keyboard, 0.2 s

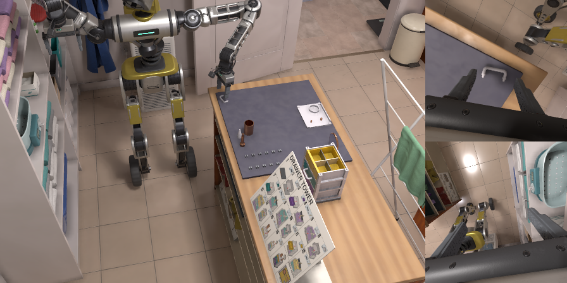R -601 1090 1542, 0 100 0, -98 0 -20, 110. L 39 1479 1733, -9 99 -4, -44 0 90, 68. Base. Camera 1547, -1 73 69, 100 1 0

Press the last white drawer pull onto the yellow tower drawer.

-
